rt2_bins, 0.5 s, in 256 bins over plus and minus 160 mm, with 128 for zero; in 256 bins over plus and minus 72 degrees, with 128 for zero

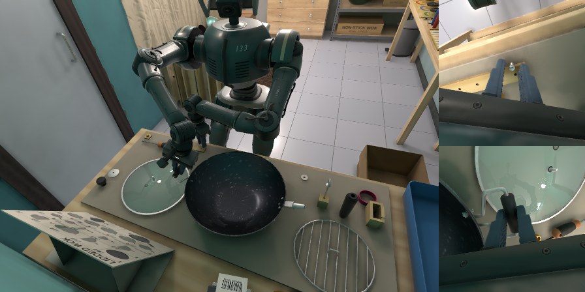R 529 -47 110, 0 -32 -95, 1 -95 32, 17. L 308 -73 35, 0 2 -100, 50 87 2, 22. Base. Camera 951 367 748, -63 -35 -69, -39 91 -10

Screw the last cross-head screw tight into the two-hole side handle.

0 128 128 128 128 128 128 255 128 128 128 127 128 128 211 128 128 128
